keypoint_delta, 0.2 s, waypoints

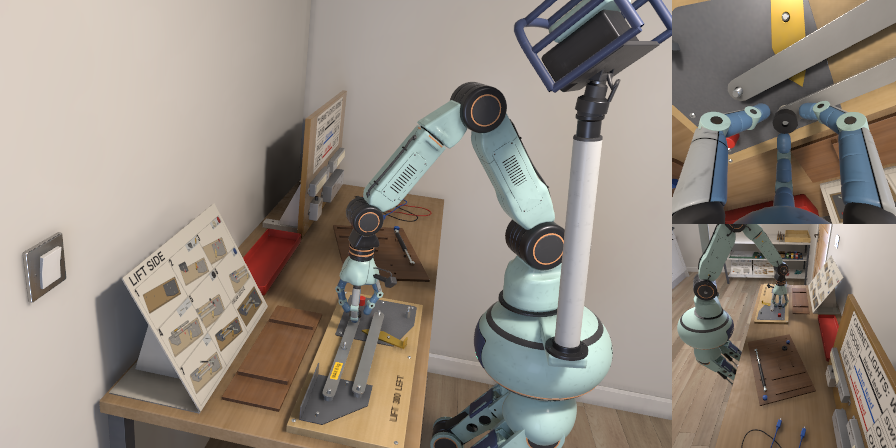R 117 732 1246, 3 100 1, -93 3 -36, 39, tips 0 -27 146, 25 14 146, -23 13 146. Base. Camera 784, 3 38 93, 100 -9 0

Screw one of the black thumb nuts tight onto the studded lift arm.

R501500498487500528509501478t500500500i501500500m500501500 B500500500
